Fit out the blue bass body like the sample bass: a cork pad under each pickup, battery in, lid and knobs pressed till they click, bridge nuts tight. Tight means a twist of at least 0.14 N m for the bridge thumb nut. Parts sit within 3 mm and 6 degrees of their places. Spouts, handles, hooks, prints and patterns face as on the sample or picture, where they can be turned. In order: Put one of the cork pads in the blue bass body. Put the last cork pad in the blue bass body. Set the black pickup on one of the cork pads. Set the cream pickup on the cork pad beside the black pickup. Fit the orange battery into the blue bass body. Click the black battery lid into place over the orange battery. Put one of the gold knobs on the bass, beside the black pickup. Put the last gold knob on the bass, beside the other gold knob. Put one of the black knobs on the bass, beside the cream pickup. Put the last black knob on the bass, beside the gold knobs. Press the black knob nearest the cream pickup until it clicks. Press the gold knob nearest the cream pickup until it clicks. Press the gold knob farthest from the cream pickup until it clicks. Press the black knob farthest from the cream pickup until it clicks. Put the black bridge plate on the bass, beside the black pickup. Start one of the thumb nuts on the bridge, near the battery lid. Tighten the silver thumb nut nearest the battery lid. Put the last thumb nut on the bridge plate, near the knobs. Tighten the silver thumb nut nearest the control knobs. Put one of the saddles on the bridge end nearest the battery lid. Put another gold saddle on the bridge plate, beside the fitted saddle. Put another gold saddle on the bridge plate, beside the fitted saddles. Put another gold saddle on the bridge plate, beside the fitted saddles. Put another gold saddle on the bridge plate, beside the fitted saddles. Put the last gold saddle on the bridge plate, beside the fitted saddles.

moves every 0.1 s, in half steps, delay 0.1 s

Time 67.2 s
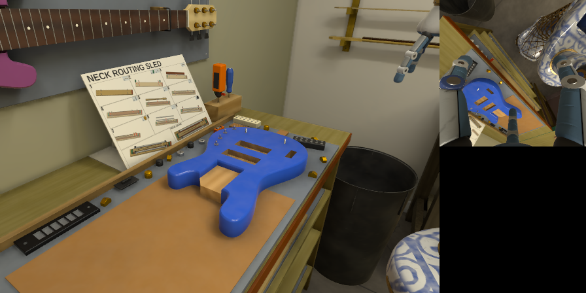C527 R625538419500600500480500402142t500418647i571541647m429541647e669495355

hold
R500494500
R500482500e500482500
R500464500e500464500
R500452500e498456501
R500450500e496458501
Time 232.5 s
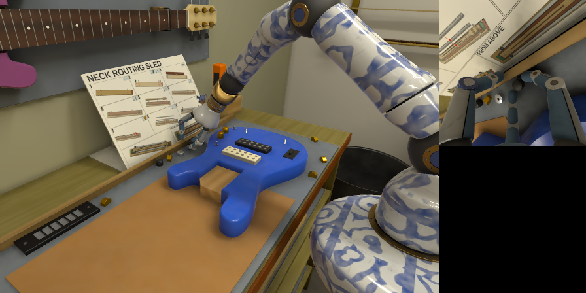C527 R479605466445583511581556484036t500474646i523513647m477513647e547505403

hold
hold
Rt500505500i496497500m505497500
Rt500511500i491494500m509495500
Rt500502499i497498499m504498498
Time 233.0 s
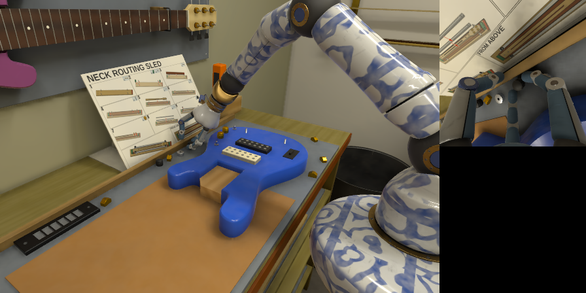C527 R479605466445583511581556484035t500475646i522513647m478512647e547505403

Rt500506498i492495497m508496496
Rt500503500i499500500m501500500
Rt500502500i498499500m502499500
Rt500503499i494497498m506497498
Rt500505497i490494495m511494495
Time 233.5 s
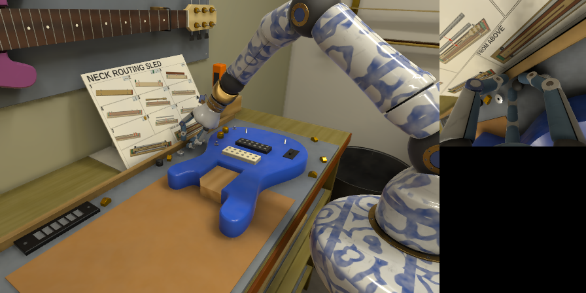C527 R479605466445583511581556484021t500483646i517510646m483509646e547505403

Ri490494495
Ri490495495
Rm509498496
hold
hold
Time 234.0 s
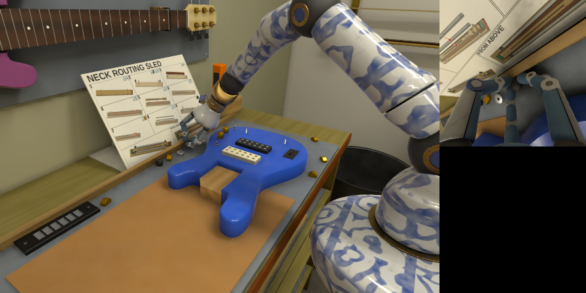C527 R479605466445583511581556484014t500488643i516508646m485504645e547505403

hold
hold
hold
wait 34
R501498497
R502498495501498502500
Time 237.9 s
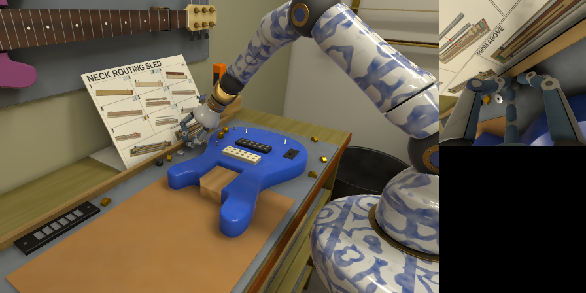C527 R479605466445583511581556484014t500488643i516508646m485504645e547505403

R505500492
R508502493
R507500491
R505498492
R504498494
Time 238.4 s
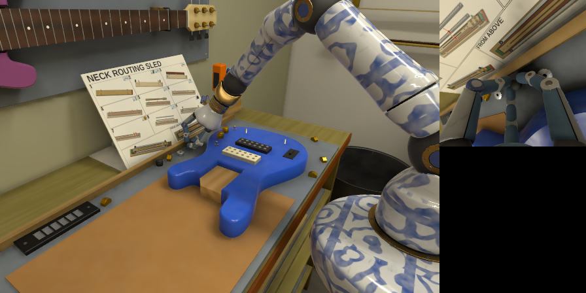C527 R481605464445583511581556485014t500488643i516506645m485504645e548503403

R501500497
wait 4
Rt500499501i492499497m507500498
Rt500493502i498502499m500504500
Rt500488503i504506501m494507501
Rt500487503i506506502m492508502
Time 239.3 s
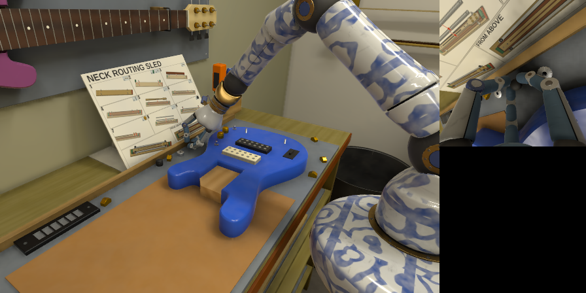C527 R481605463445583511581556485016t500486644i517507645m485505645e549503402

Ri507506501m493507501
Rt500496501i504503501
Rm499502500
hold
R500498500
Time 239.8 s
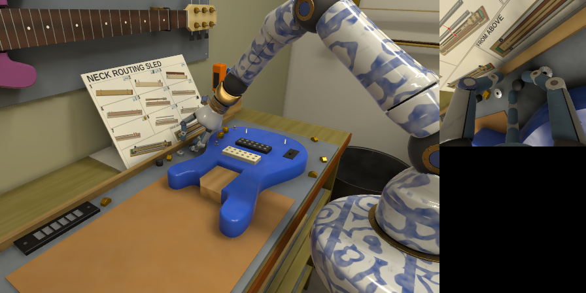C527 R481605463445583511581556485037t500474647i523513647m477514646e549503402

hold
R500494500
R500490500
R500490500
R500492500
R500492500505492496500
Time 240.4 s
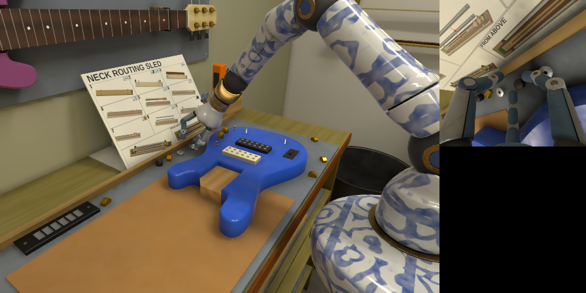C527 R481603463445583511581556485037t500474647i523514647m477514646e549502402

R500488500512480491500
R498484501519466487500
R498482501524456485500
R497482499527446482500
R500480500530440478500
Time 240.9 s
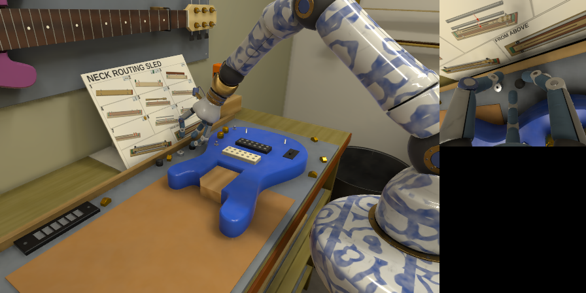C527 R481600463451587509586547517037t500474647i523514647m477514646e547501400

R498478501530434478500
R498478501530428477500
R498480501529422475500
R497480499527420475500
R497480499523418477500
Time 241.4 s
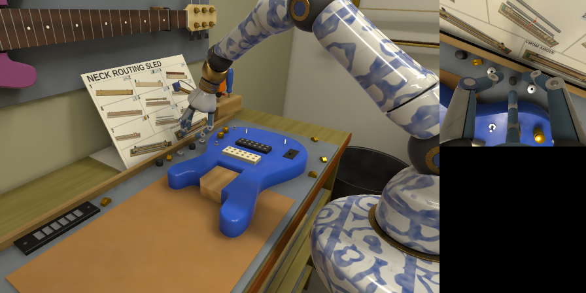C527 R481595463464593507565520574037t500474647i523514647m477514646e545502398

R500480500521416475500
R500484500519414476500
R503490497515416477500
R503502497512418479500
R501512497508420480500
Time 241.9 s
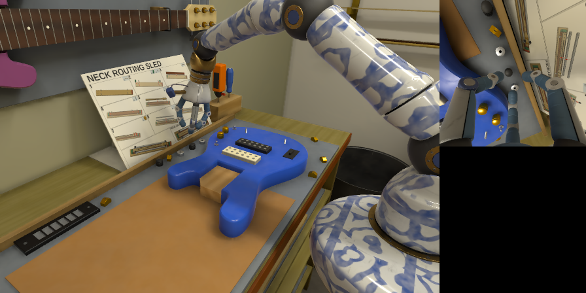C527 R482590463483598504485494599037t500474647i523514647m477514646e543506400

R499520498504426482500
R500520500503430484500
R500518500502438487500
R500518500500446487500
R500516500499460492500
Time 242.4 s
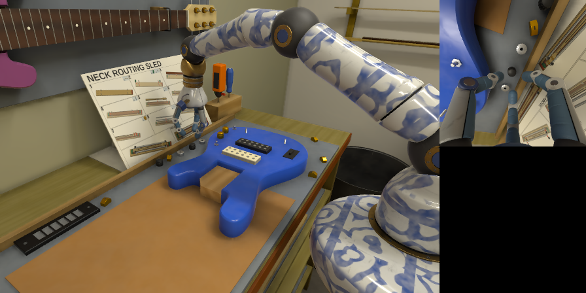C527 R483595462497600501427498569037t500474647i523514647m477514646e539515404

R500514500501480496500
R502510499499492498500
R499506498500498500500
R500508500
R500510500
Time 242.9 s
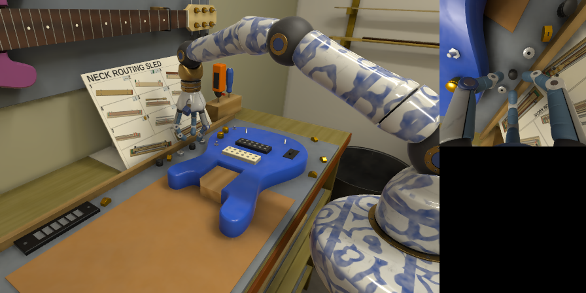C527 R483599462500600500418500557037t500474647i523514647m477514646e538519405

R500512500
R500510500
hold
hold
hold
R501506502t500503500i497498500m502498500
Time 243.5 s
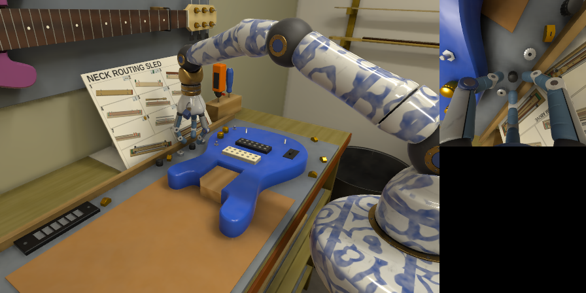C527 R483601462500600500418500557037t500474647i523514647m477514646e537520405

R501514502t500504499i495497498m503498499
R503522501t500502500i498498500m501499500
R503528501t500502499i497498499m502498499
R500522500t500500501i501500501m500500501
R500510500
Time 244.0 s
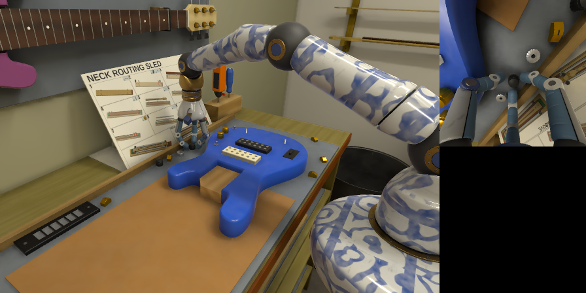C527 R483605463500600500418500557031t500477646i520511646m479512646e537522406

Rt500499500
hold
hold
Rt500505500i495497500m505497500
Rt500504501
Rt500504500
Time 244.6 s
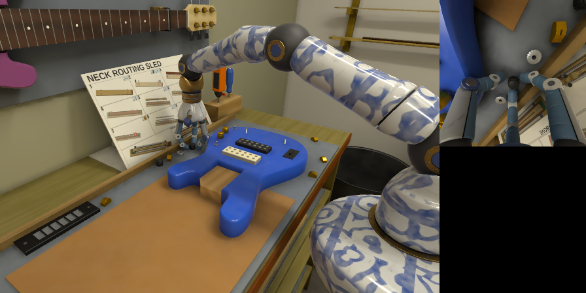C527 R483607463500600500418500557030t500477646i520511647m480512647e537523406

R500500500t500505500i495498500m505497500
Rt500503498i496498498m504498498
Rt500506497i492496496m508496496
Rt500507497i489494494m511494494
Rt500507497
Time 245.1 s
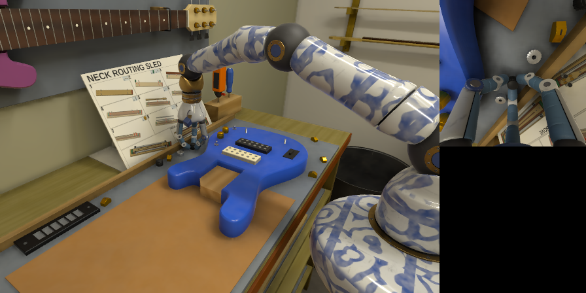C527 R483607463500600500418500557016t500484645i514508646m486508646e537523406

R500496500
R500492500
R500486500
R500480500500498500500
R503470497500494500500
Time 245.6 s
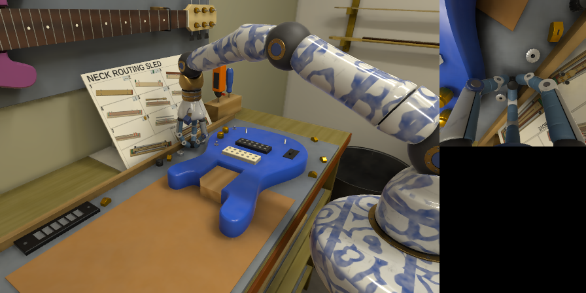C527 R483605463500600500418500557015t500484645i513507646m486508646e537522406

R507458495500488500500
R517448488500482500500
R530440477499478498500
R545442467497476499500
R557456458498476501500
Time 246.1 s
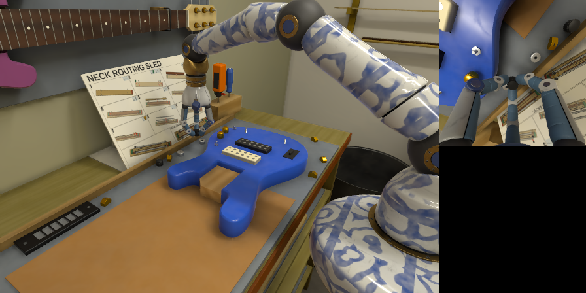C527 R488592459500600500410500544015t500484645i513507646m486508646e541511403

R560474455500480500500
R552486460499484498500
R538494469497488499500
R526498482
R516502490499498498500
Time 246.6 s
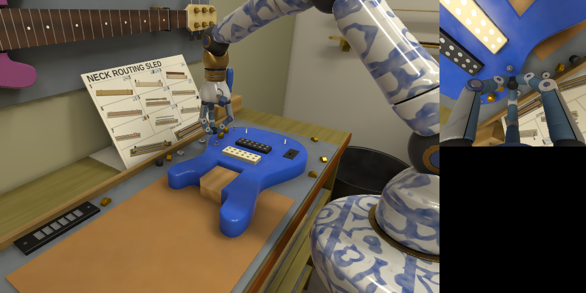C527 R501587449500600500404500530015t500484645i513507646m486508646e552493395

R507508495
R502512499
R501510502i490497495
R500506500
hold
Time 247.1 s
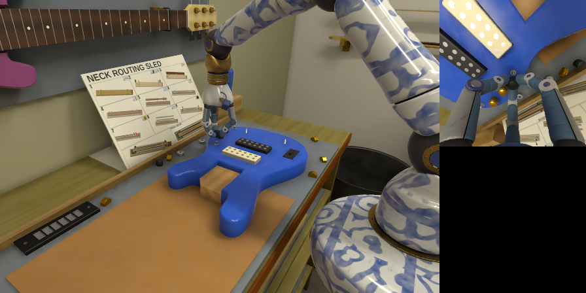C527 R502589448500600500404500529015t500484645i513507646m486508646e553493395

hold
hold
R500502500
R499504498497500499500
R501504496
R501506496497500499500
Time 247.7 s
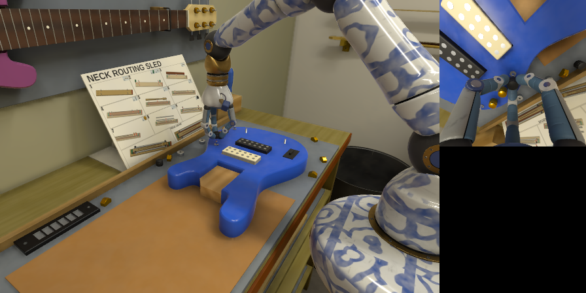C527 R502590448501600499404501529015t500484645i513508646m486508646e552493395

R501506496
R499508498
R500508500
R500510500
R502508499
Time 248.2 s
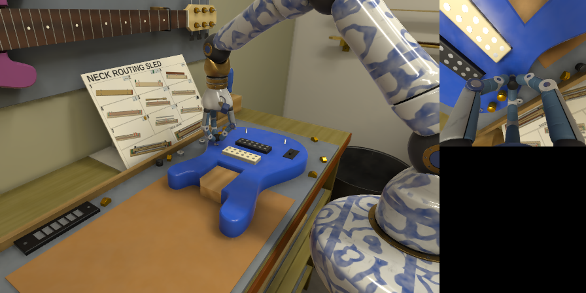C527 R502592447501600498404502529015t500484645i513508646m486508646e552494396

R500506500
R500506500
R500508500
R500506500
R500506500
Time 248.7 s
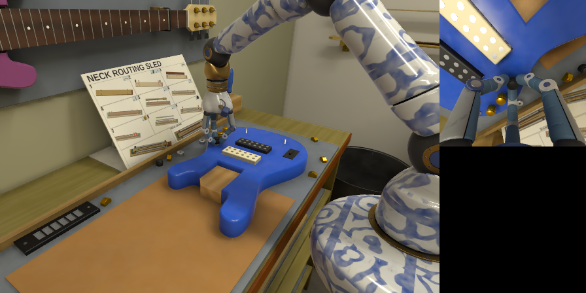C527 R502594447501600498404502529015t500484645i513508646m486508646e551495396

R500506500
R500506500
R502506499
R502508499
R500500500
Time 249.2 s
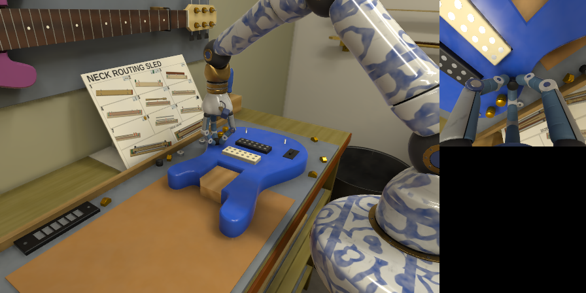C527 R502595447501600498404502529015t500485645i513508645m486508646e551495396

Ri492496496
hold
hold
hold
hold
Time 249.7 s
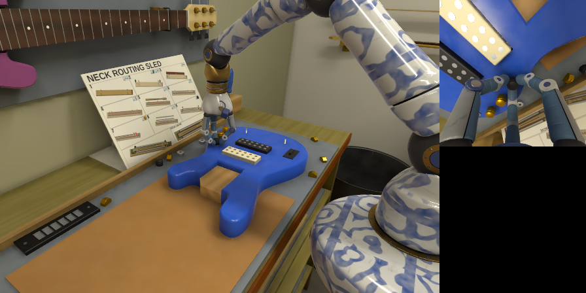C527 R502595447501600498404502529015t500485645i513507645m486508646e551495396

Rt500504498i494497497m507496496
Rt500501499i498499499m502499499
Rt500499500i501500500m499500500
Rt500499500i501501500m499501500
Rt500498500i502501500m498501500
Rt500497500i502502500m498501500
Rt500493500i506504500m494504500
Rt500493501i507504501
hold
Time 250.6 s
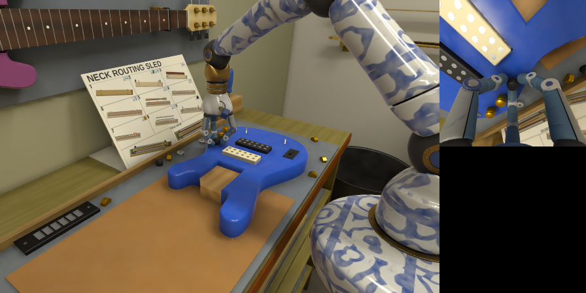C527 R502595447501600498404502529023t500480645i516509646m482509646e551495396

Rt500497501m497502501
R500498500
Ri501501500
R500496500
R500494500
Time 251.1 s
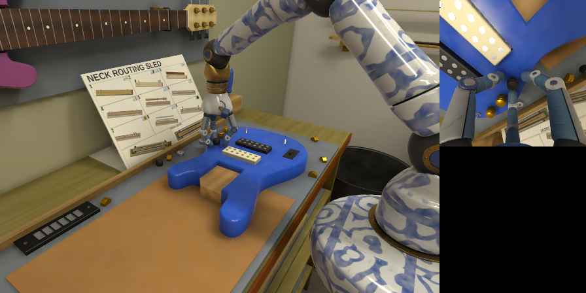C527 R502595447501600498404502529035t500474646i522513646m477513647e551495396

R500490500
R500488500
R500486500500496500500
R493484498503482503500
R483482495506466506500
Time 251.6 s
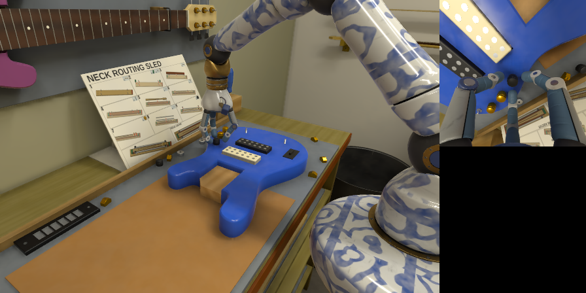C527 R502592447501600498404502528036t500474646i523513646m477513647e552494396

R471484489509452507500
R461488486513442506500
R457492486517434505500
R454494485520426503500
R454496485522422503500
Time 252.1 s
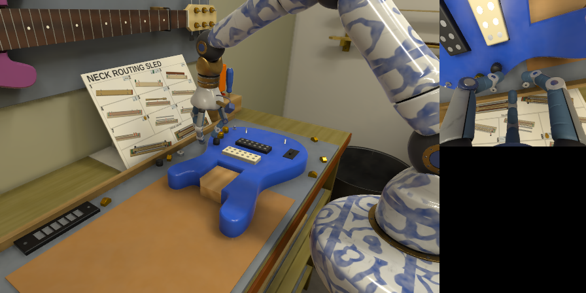C527 R493589445494599509403497474036t500474646i523513646m477513647e553492393

R454496485526418501500
R454498485529416498500
R453500483530414495500
R453502483531418491500
R454502485535420490500
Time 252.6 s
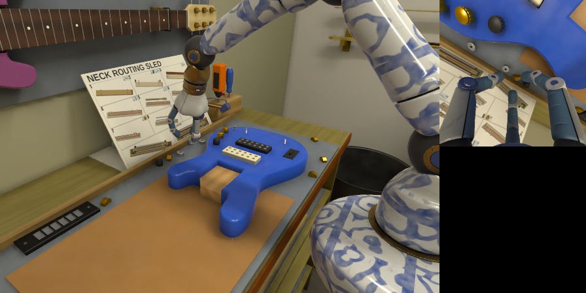C527 R479588441483595525450514414036t500474646i523513646m477513647e552490390

R453504483536422487500
R453506483535426485500
R454510485534432483500
R457512486533440484500
R461518486529448485500
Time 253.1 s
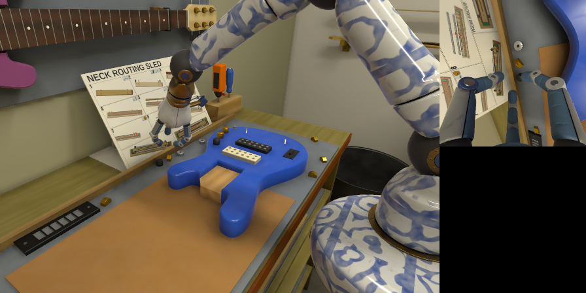C527 R466590437474588540519545413036t500474646i523513646m477513647e547492387

R466524489525456487500
R476524492518472491500
R487522494509486497500
R495516498
R498514501
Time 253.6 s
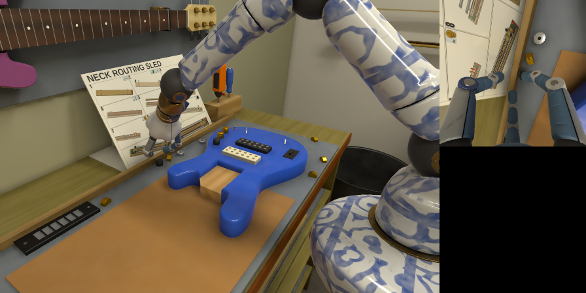C527 R459595435469583546546555431036t500474646i523513646m477513647e540496384

R500514500
R502514499
R502510499
R500506500
hold
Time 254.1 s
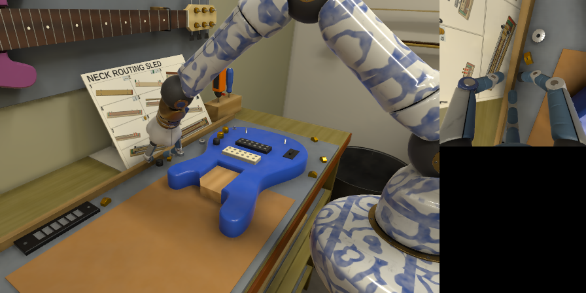C527 R459599435469583546546555431036t500474646i523513646m477513647e538497383

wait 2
R501502502
R501504504
R502506510502500499500
R501510515
R500508511
